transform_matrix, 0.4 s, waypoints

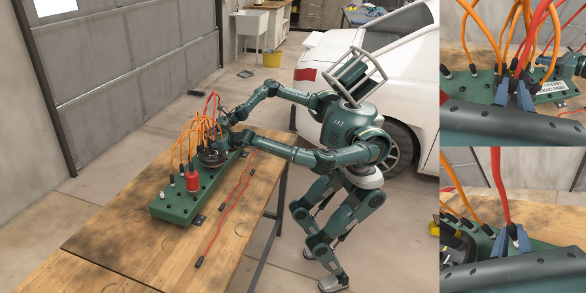R 711 -170 178, 86 -4 -50, -5 -100 -1, 18. L 691 45 242, 51 -70 -50, -81 -59 1, 18. Base. Camera 853 1259 990, -12 -84 -53, -99 16 -2
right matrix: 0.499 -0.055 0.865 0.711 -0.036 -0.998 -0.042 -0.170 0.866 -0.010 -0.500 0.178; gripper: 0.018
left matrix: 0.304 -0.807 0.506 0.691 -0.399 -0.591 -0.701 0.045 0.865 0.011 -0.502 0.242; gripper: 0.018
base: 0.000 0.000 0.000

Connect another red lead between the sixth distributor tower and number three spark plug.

right matrix: 0.504 -0.052 0.862 0.713 -0.032 -0.999 -0.041 -0.169 0.863 -0.007 -0.505 0.160; gripper: 0.000
left matrix: 0.302 -0.812 0.500 0.692 -0.406 -0.584 -0.703 0.049 0.862 0.009 -0.506 0.224; gripper: 0.000
base: 0.000 0.000 -0.001
